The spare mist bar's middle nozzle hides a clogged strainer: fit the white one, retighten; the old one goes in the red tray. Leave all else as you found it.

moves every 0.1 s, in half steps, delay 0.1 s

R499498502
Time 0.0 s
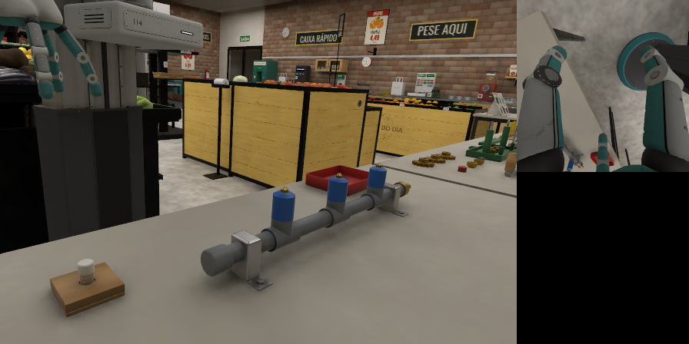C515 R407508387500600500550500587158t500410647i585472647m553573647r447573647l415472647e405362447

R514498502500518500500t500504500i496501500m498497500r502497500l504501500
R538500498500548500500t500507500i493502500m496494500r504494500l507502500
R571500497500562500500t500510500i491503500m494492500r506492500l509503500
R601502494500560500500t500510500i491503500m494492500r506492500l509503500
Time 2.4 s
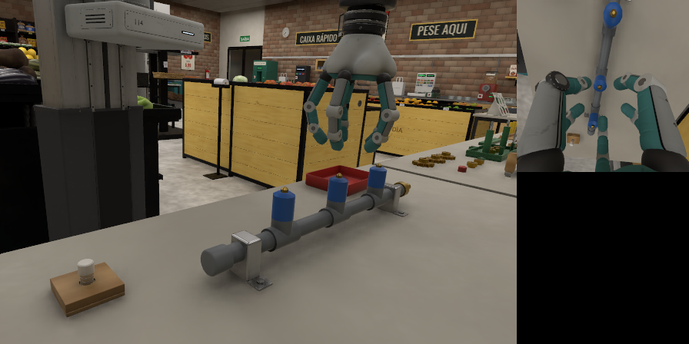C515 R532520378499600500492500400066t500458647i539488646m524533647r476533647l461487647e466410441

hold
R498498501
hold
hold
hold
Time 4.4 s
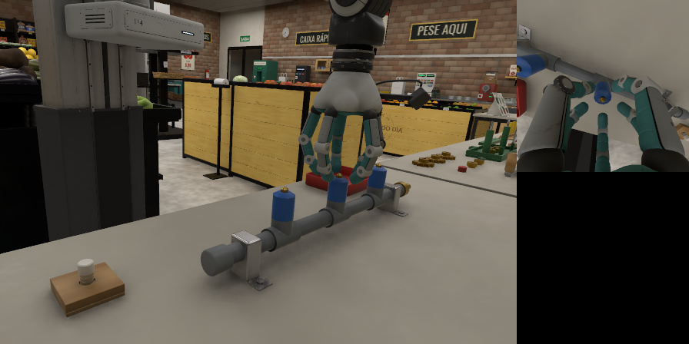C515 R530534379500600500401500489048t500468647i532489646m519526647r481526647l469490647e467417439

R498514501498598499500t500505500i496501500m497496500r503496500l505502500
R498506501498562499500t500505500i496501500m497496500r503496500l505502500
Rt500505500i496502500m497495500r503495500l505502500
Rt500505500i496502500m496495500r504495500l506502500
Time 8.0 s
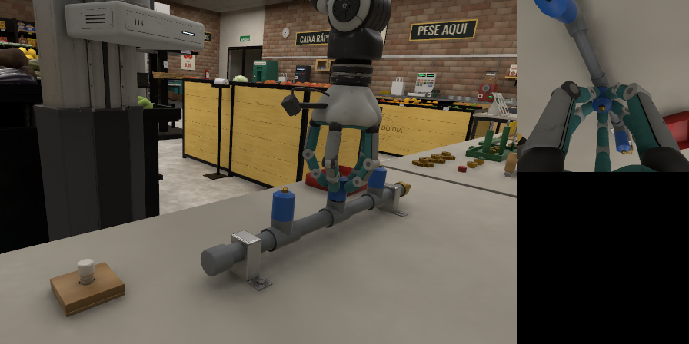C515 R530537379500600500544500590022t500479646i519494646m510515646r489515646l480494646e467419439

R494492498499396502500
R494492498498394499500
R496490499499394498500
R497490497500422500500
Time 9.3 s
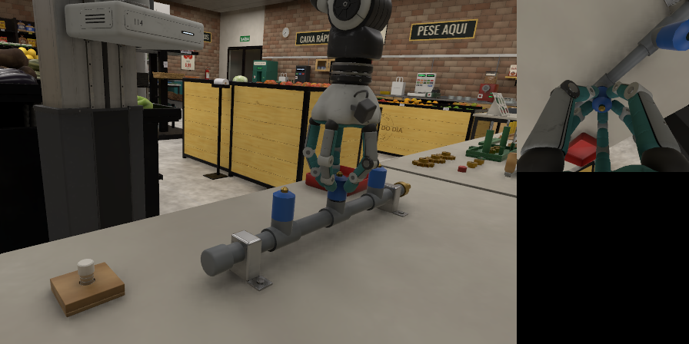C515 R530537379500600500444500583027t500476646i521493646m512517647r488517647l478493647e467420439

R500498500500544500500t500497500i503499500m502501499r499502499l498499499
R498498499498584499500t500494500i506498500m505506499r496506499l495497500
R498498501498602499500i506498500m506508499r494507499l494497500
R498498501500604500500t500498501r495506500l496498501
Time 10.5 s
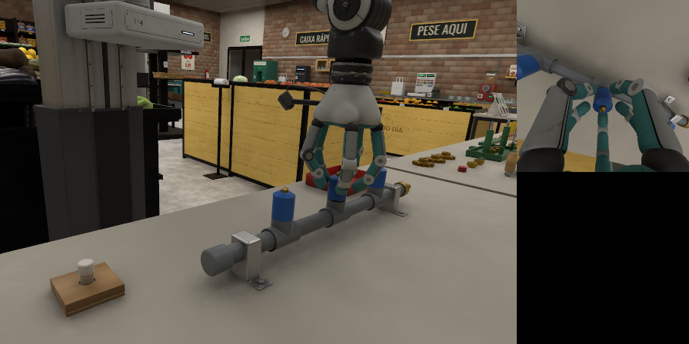C515 R530537379500600500599500515043t500471647i528491647m518524647r482524647l472491647e467420439

R498498501500604500500
R498498499500604500500
R498498499500606500500
R498498501500606500500
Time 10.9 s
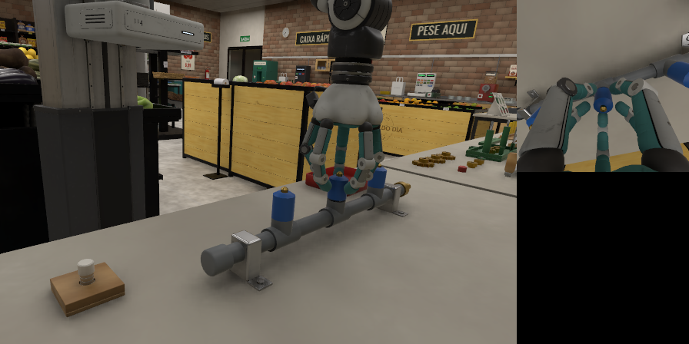C515 R530537379500600500580500440042t500471647i528491647m518524647r482524647l472491647e467420439

R498498501500606500500
R499498502500606500500
R498498501498604499500
R498496501498604499500
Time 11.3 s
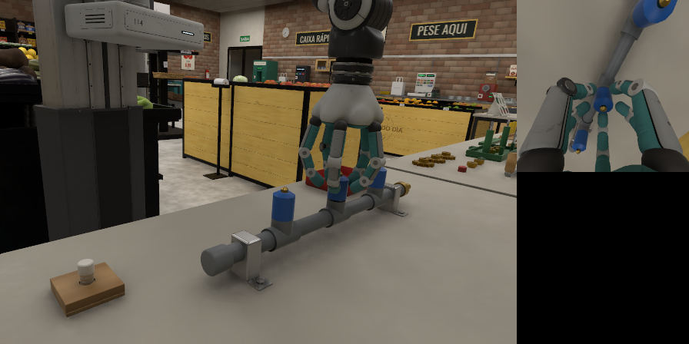C515 R530537379499600500512500401042t500471647i528491647m518524647r482524647l472491647e467420439

R498496499501606498500
R498498499501606498500
R498498501500604500500
R499498502500604500500
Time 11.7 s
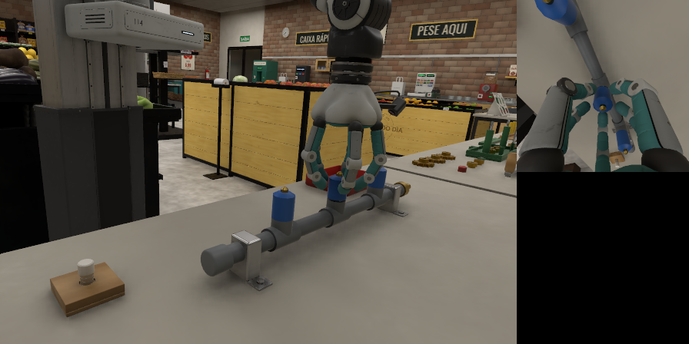C515 R530537379500600500438500422042t500471647i528491647m518524647r482524647l472491647e467420439

R499498502500606500500
R498498501500606500500
R498496501500604500500
R498496501500604500500
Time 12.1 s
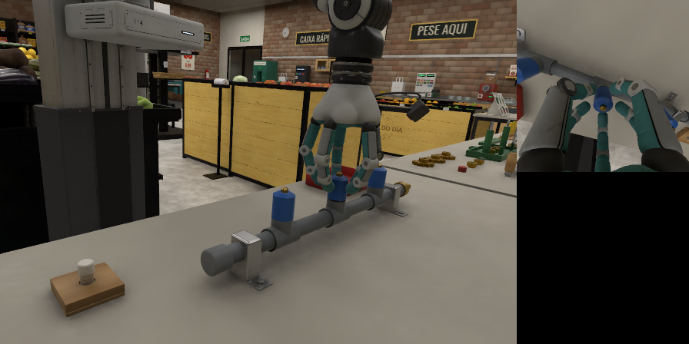C515 R530537379500600500401500490042t500471647i528491647m518524647r482524647l472491647e467420439

R498498501500606500500
R498498501500578500500
R498498499498534499500
hold
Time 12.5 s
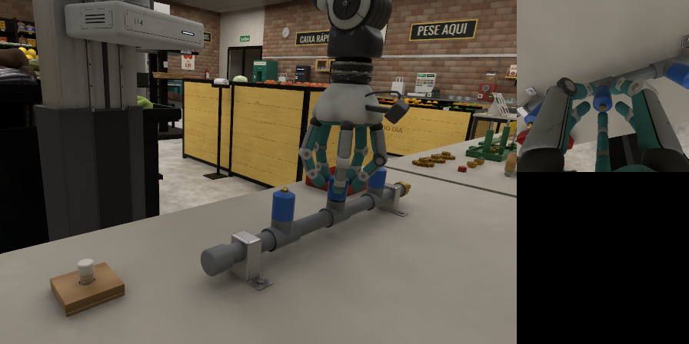C515 R530537379500600500414500551042t500471647i528491647m518524647r482524647l472491647e467420439

R498498501500500500500
Rt500501500i499500500
Rt500504500i496501500m498497500r502497500l504502500
R499500502t500506500i494501500m497496500r503496500l505502500
Rt500506500i494502500m497496500r503496500l505502500
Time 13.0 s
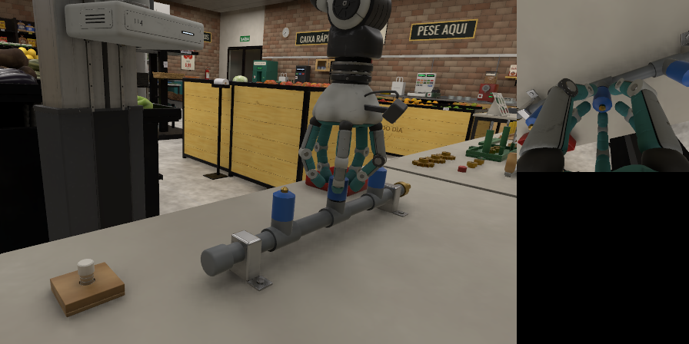C515 R530537379500600500415500552039t500474647i526492647m517522647r483523647l474491647e467419439

R498500501t500506500i494502500m497496500r503496500l505502500
Rt500506500i494502500m497496500r503496500l505502500
Rt500500499i496501500m497496500r503496500l505502500
R498498501500472500500i499500499m497496500r503495500l501500500
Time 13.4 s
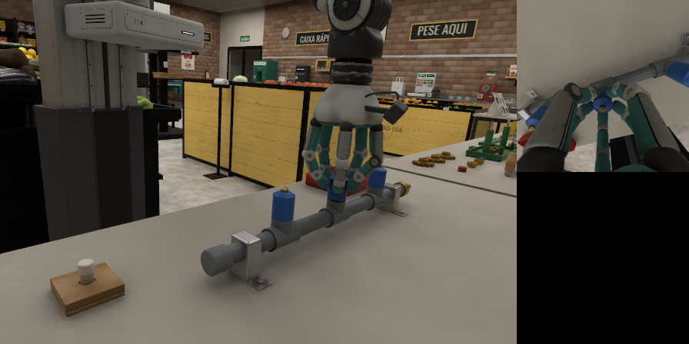C515 R530537379500600500415500552028t500479648i521493648m513518647r487518647l479493647e467420439

R498498501500430500500t500507497i492502496m497496497r503495497l506502497
R498498501500404500500t500514495i484505492m493490493r508490493l514505492
R498498501500396500500t500518492i477507487m489484488r513485488l521508487
R498498501500394500500t500517491i477507487m488482488r513484488l521508487
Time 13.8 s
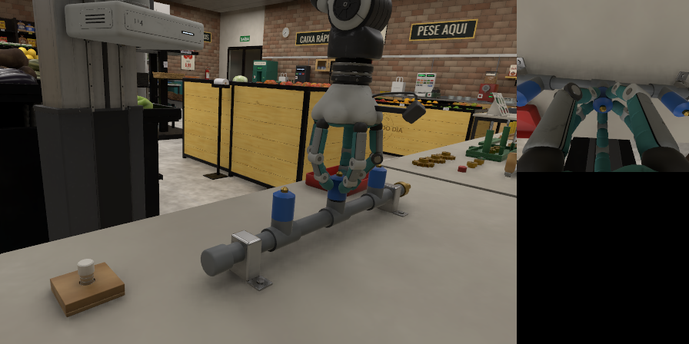C515 R530537379500600500400500501025t500480647i520494647m512517646r487516647l480493647e467420439

R496496501500394500500m489482488
R496496501500394500500i478506487
R496496501500394500500
R498496501500394500500
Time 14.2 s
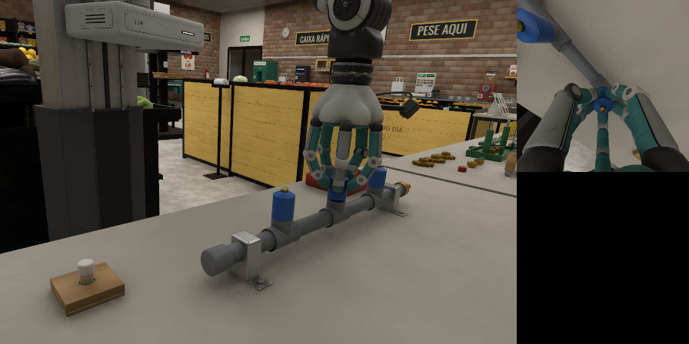C515 R530537379500600500430500429024t500481647i519494647m512517646r488517646l481493646e467419439

R498496501500396500500
R498496501500396500500
R498496501500394500500
R498496501500394500500m490481488r512483488l519508488
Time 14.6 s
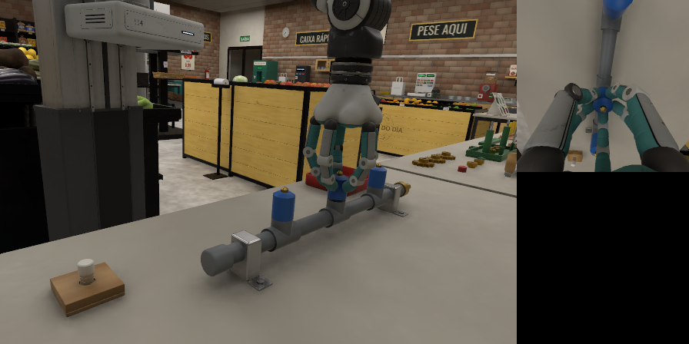C515 R530537379500600500501500400024t500481647i519494647m512517646r488517646l481493646e467419439

R498494501500394500500
R498494501500394500500
R498494501498394499500
R498494501498394499500
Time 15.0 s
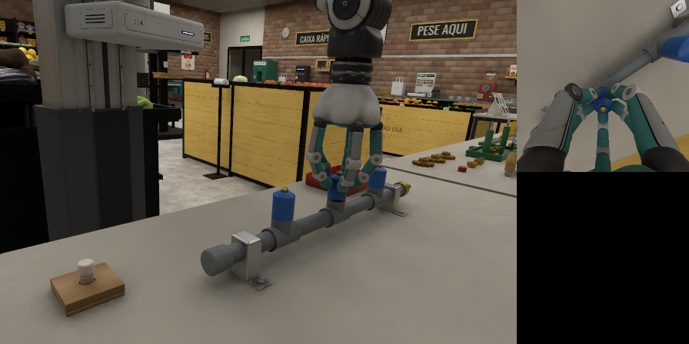C515 R530537379500600500573500431024t500481647i519494647m512517646r488517646l481494646e467419439

R498494501500396500500
R498494501500396500500
R498494501500394500500
R499494502500394500500
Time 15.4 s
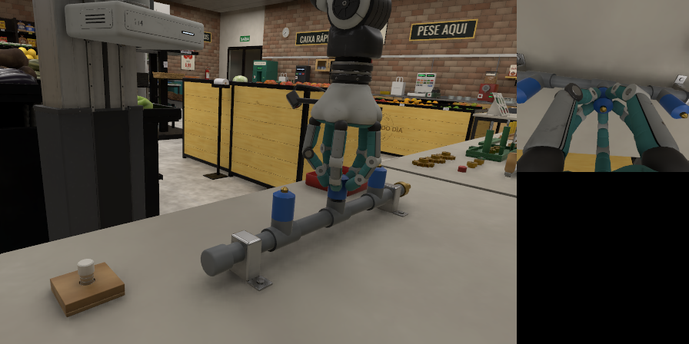C515 R530537379500600500600500504024t500481647i519494647m512517646r488517647l481494646e467419439

R499494502500394500500
R498494501498394499500
R497494503498394499500
R497494503500394500500
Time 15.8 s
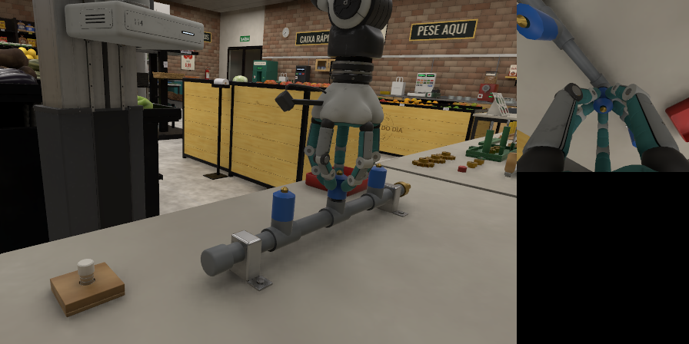C515 R530536379500600500567500574024t500481647i519494647m512517646r488517647l481494646e467419439

R497494503500396500500
R497494503500396500500
R497494503500394500500
R497494503500394500500t500516492m491480488r512482487l519509488
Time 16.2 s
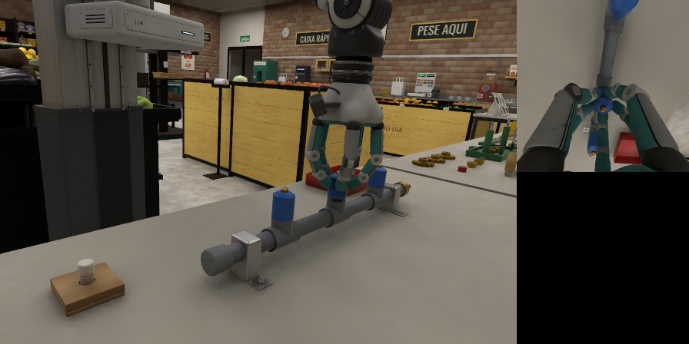C515 R530536379500600500494500600024t500481647i519494647m512517646r488517646l481494646e467419439

R497494503500408500500
R497494503500448500500
hold
R498494501502498501500
